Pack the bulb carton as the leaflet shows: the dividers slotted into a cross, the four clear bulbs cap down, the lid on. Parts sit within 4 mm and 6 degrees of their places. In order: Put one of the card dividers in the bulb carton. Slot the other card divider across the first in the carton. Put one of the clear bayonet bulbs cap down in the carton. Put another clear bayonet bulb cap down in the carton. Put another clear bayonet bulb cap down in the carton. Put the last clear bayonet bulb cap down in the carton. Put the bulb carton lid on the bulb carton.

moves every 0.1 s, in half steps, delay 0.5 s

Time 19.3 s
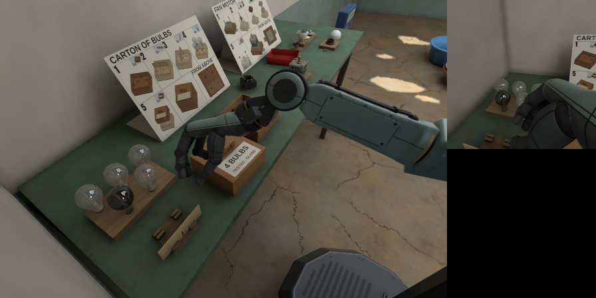C545 R472602331464581454418496557019t519537649i531575650m508576650r487549580e596567306

R500502500500500500500
hold
hold
R500510502
R500526502
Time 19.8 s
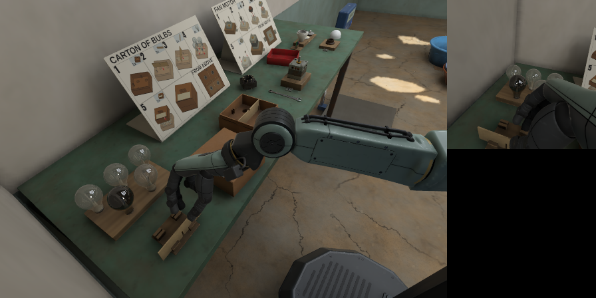C545 R468614320469586461417495556019t519537649i531575650m508576650r487549580e596567307

R500536500
R500536500
R500534500
R500528500
R502518500
hold
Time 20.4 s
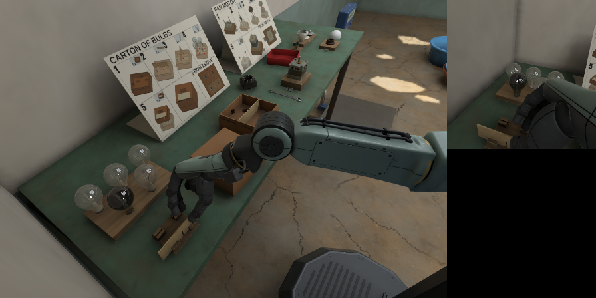C545 R468617320469587461417496556019t519537649i531575650m508576650r487549580e596567307

hold
Rt500502500i500499500
Rt500505500i500495500m500496500
Rt500506500i500494500m500495500
Rt500506500i500494500
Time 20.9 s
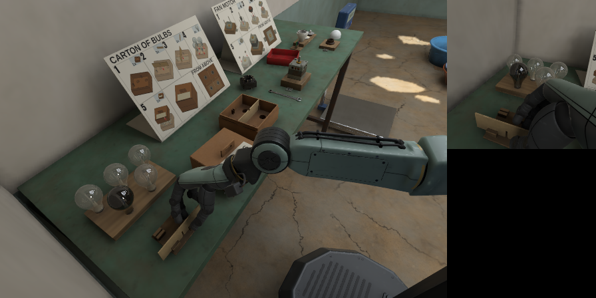C545 R468625320469587461417495556019t519537649i531575650m508576650r487549580e595567307

Rt500505500i500494500m500495500
Rt500505500i500494500m500495500
Rt500505500i500494500m500495500
Rt500501499i499498499m500500499
Rt501508497i498495498m500498498r500500498
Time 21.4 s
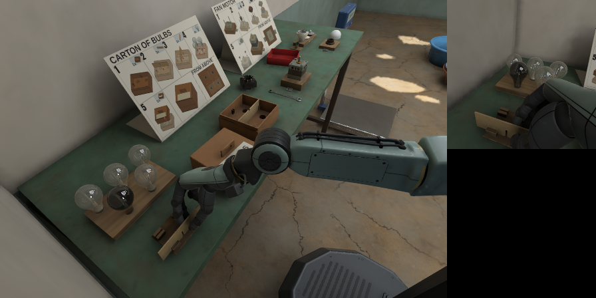C545 R468625320469587461417495556010t519542649i531570650m508572650r487549580e596567307

Rt502516494i497492496m500495497r500500496
Rt502520492i498489495m500492496
Rt502518493r500500496
Rt502518493i498489496r500500497
R498494500m499493497r500500497
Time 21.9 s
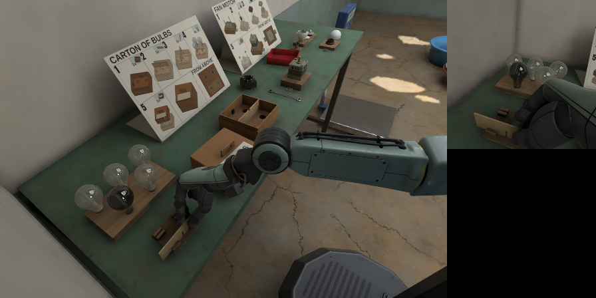C545 R468625320469587461417495556001t519546649i531565651m508567649r487549580e596567307

R498484500r500500497
R500472500r500501497
R500462500
R500460502r500501497
R500464500
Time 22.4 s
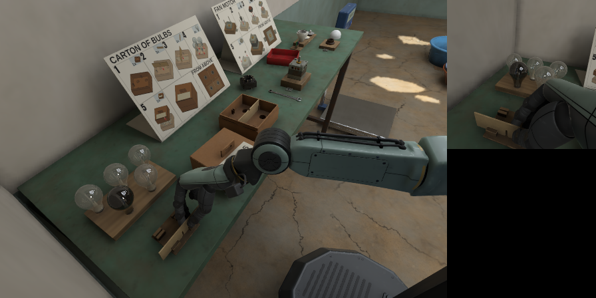C545 R468625320469587461417496556000t519549648i531565650m508565648r487549574e596567307

R500476500
R500490500r499502498
hold
hold
R499484512500508500500
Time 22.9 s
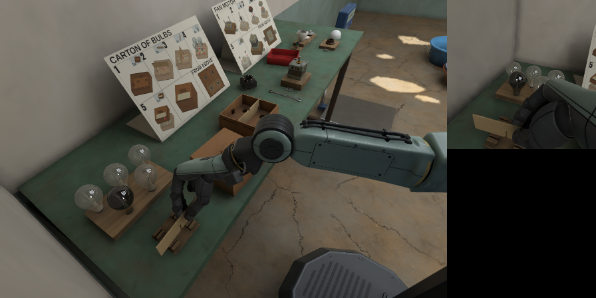C545 R468616320469587461417495556000t519549648i531564650m508566649r487550569e596567307

R500468524498518500500
R501456542498528500500
R502450556500534500500
R506450567500534500500
R511454571498534500500
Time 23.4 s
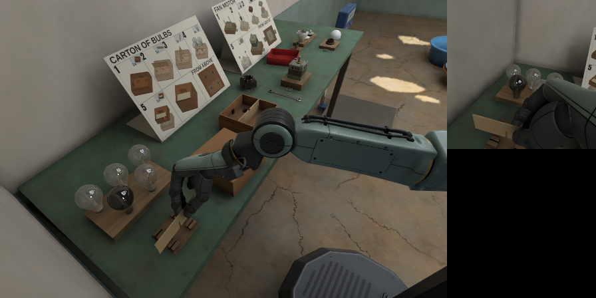C545 R468614320468587461418496557000t519549648i531564650m508566649r486552567e596567307

R515460571498534500500
R519464573500536502500
R523468576500536502500
R529472576500536500500
R533478574500536500500
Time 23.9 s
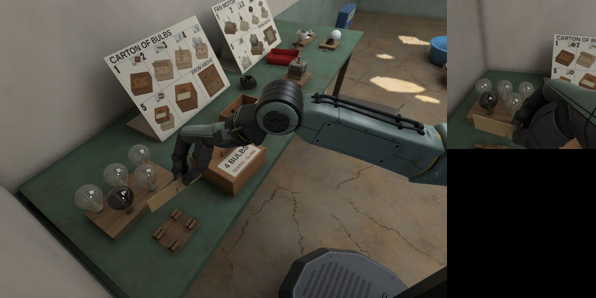C545 R469601335458586470437496578000t519549648i531564650m508566649r486552567e597567307

R535482575500534500500
R539488575500534500500
R543492575500536500500
R547498573502536500500
R549502573502536502500
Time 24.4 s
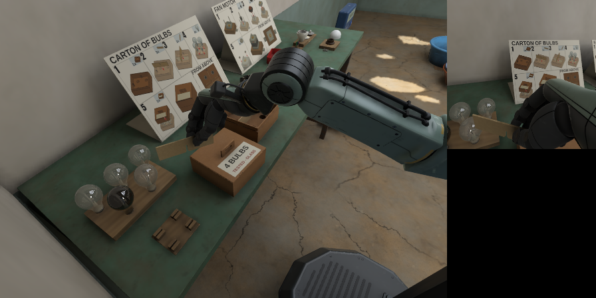C545 R475592356449585485467497594000t519549648i531564650m508566649r486552567e596567307

R551508574500536502500
R553512572500536500500
R555518572500536500500
R557526570502536500500
R558532568502536500500
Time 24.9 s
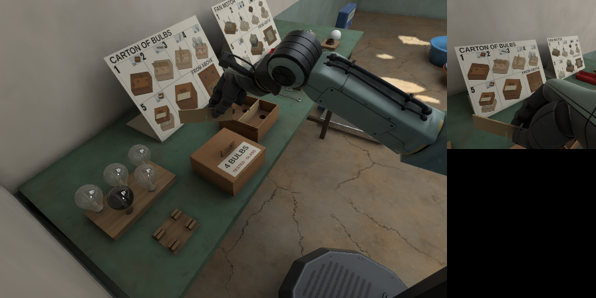C545 R487589378446584502500498600000t519549648i531564650m508566649r486552567e595567307

R558538566502536500500
R554546562502536500500
R549552553500534500500
R534550536500526500500
R519542517502518500500t502517494m499492496
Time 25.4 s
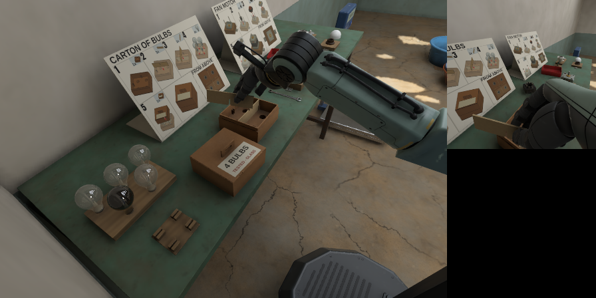C545 R503594398448583520533498594000t519549648i531564650m508566649r486552567e594567307

R508524507
hold
R500502500500502498500
hold
R500500500
